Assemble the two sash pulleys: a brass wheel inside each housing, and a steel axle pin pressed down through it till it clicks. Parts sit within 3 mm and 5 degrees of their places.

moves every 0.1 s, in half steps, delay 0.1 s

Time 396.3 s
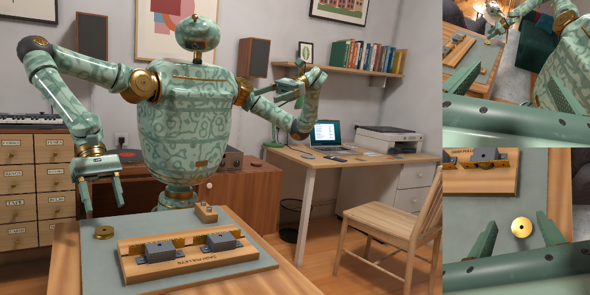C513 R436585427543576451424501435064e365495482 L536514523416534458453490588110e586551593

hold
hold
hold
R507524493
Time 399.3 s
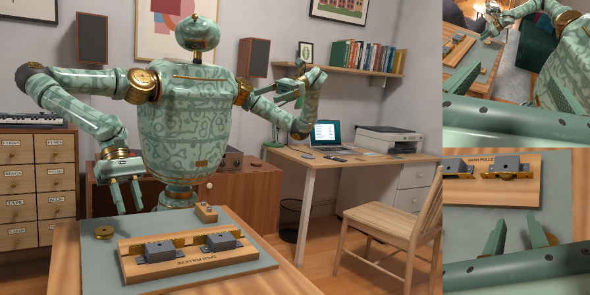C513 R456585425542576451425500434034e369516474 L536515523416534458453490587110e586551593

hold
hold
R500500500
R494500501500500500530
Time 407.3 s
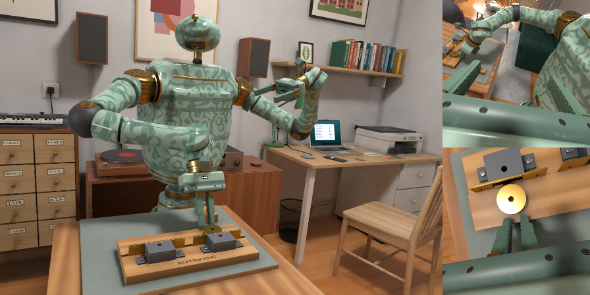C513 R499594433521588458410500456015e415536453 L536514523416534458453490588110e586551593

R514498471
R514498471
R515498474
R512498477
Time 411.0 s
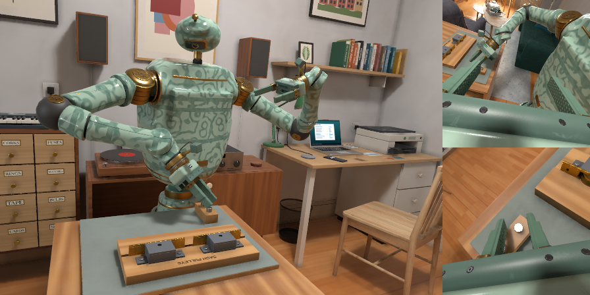C513 R500591458572568483478499403034e390535461 L536515523416534458453490588110e586551593

hold
R499504502
R499500502
R499498502502500501474
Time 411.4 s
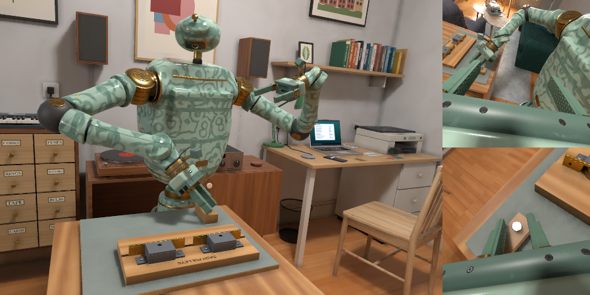C513 R500593458572568483478500403034e391536461 L536515523416534458453490588110e586551593

hold
hold
hold
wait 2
R500478500e498484496
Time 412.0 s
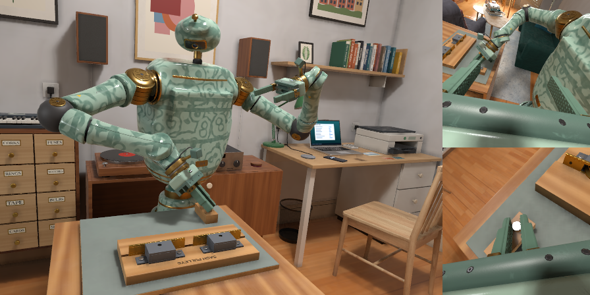C513 R500593458571568484478500403015e391536461 L536515523416534458453490588110e586551593

R500454500e496474495
R500440493500502500500e493470496
R504442483501506498500
R510460454501512498500
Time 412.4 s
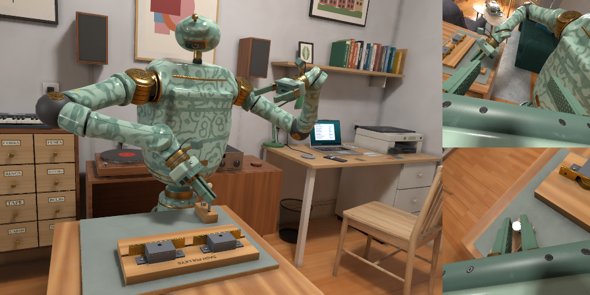C513 R500583457571568483476500403015e390530460 L536514523416534458453490588110e586551593

R515480424498520499500
R517494407498526499500
R518498402498528499500
R518498402500528500500
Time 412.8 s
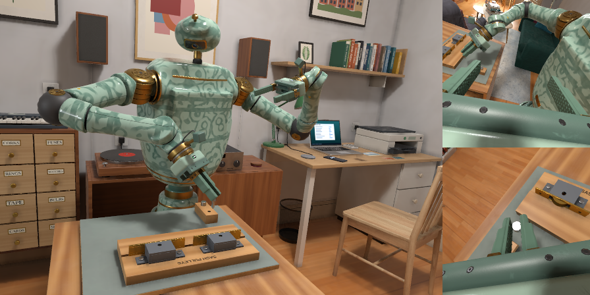C513 R503580440568568472462500408015e395531458 L536515523416534458453490587110e586551593

R517498407498526499500
R515500417498524499500e536504488
R512500429498520499500
R509500446498516499500
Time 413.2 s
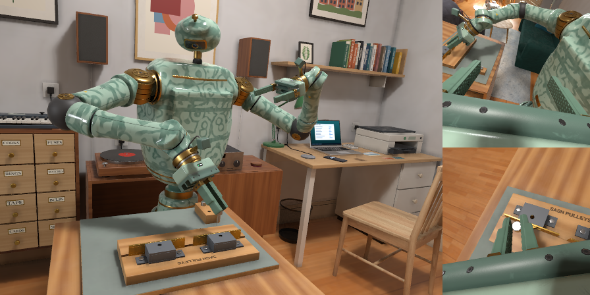C513 R507580421562567460445500416015e403532455 L536514523416534458453490587110e586551593

R507500464500512500500
R503500481
hold
hold
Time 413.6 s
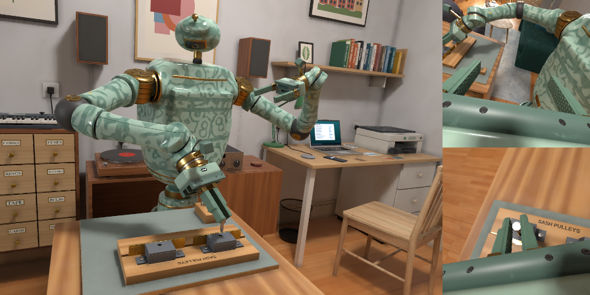C513 R509580414559568456440501420015e405533454 L536515523416534458453490588110e586551593

hold
hold
R498504506
R496510509
R496514507
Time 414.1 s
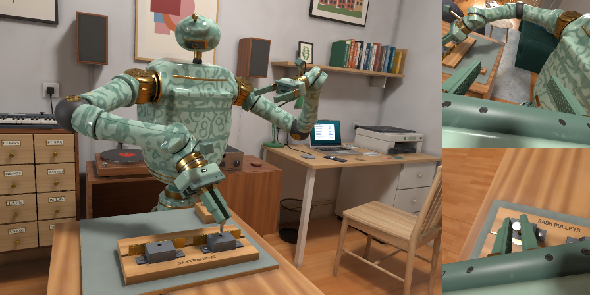C513 R508581415559567456440500420015e405533455 L536515523416534458453490588110e586551593

R498516503
R499518502
R500516500
R500516500
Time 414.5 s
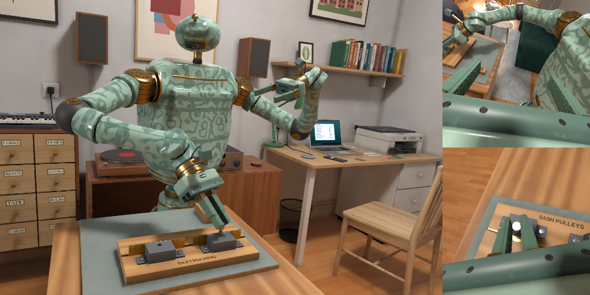C513 R508585415559567456440501420015e405535455 L536515523416534458453490588110e586551593

R500516500
R500516500
hold
hold
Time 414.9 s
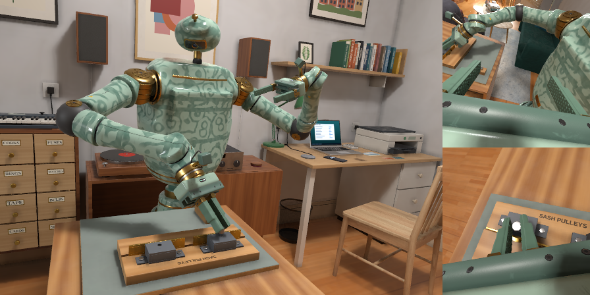C513 R508587415559567456440500420014e405536455 L536515523416534458453490588110e586551593

R500500500500500500500
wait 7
R500498500500500500514
hold
hold
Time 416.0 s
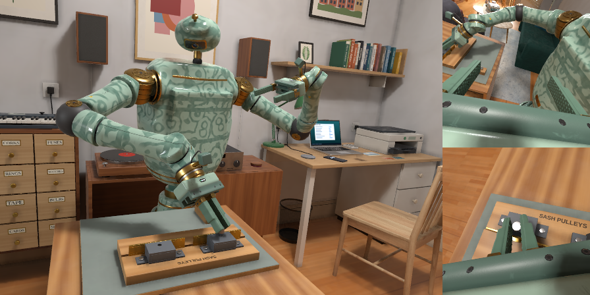C513 R508587415559567456440500420028e405536455 L536515523416534458453490588110e586551593

R499490502
R500476504
R506476513
R514488523
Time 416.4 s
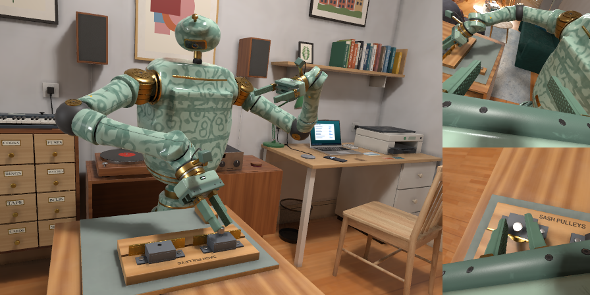C513 R508583416559567456440500420028e405535455 L536514523416534458453490588110e586551593

R515504521
R507516512
R501520503
R497524501
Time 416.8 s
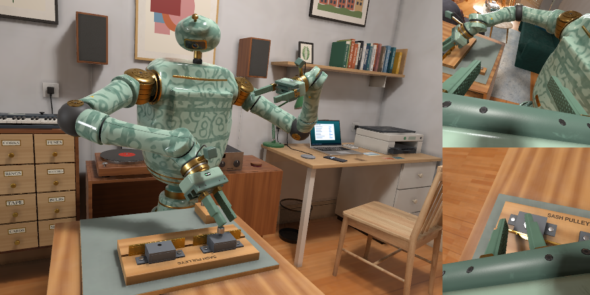C513 R511584419560567455440500420028e407536455 L536514523416534458453490588110e586551593

R499532502
R497538501
R496540500
hold
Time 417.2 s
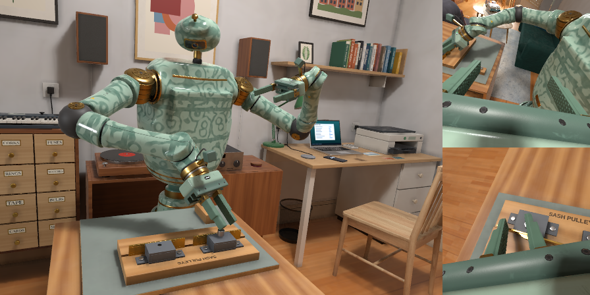C513 R511586419561565454440499420028e407538455 L536514524416534458453490588110e586551594

hold
hold
R497504501
R496480507507500504506
